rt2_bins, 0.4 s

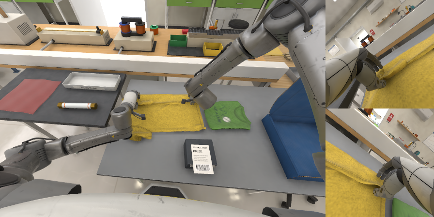R 657 -110 34, 22 1 -98, 97 5 22, 37, tips 14 24 134, 25 77 135, 7 77 135, -11 77 132. L 600 207 38, 47 3 -88, -88 -7 -47, 37, tips 14 -24 134, 24 -77 135, 6 -77 135, -11 -77 132. Base. Head 6 53. Camera 130 9 618, 60 6 -80, 10 -100 0

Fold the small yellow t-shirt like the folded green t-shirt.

0 127 127 129 128 129 128 164 128 128 128 128 128 128 128 128 128 128 128 128 127 127 130 128 128 128 166 128 127 128 128 128 128 128 128 128 128 128 128 128 128 128 128 128
